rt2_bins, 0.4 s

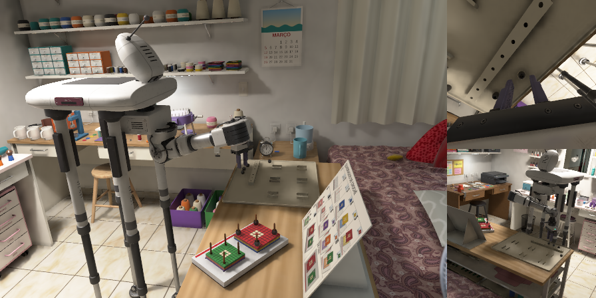R 509 304 56, 1 1 -100, -51 -86 -1, 34. Base. Camera 923 -1232 723, -30 89 -34, 95 30 -5

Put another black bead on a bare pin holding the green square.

0 128 128 112 128 128 128 176 128 128 128
